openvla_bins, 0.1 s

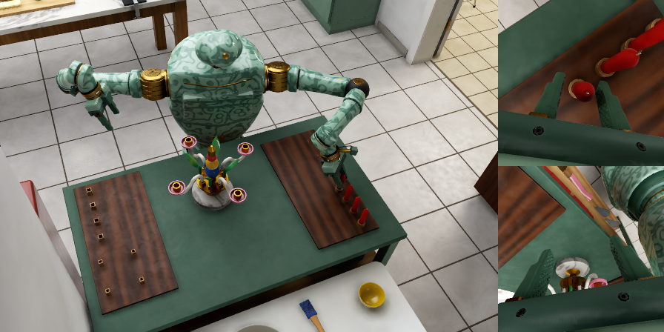R -487 -168 1735, 30 62 72, 11 -78 62, 70. L 349 54 1824, 41 72 56, -43 69 -58, 40. Base. Camera 1509, 4 -63 -78

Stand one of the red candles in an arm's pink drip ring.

128 128 128 128 128 128 163 128 128 127 128 128 128 94 128 128 128
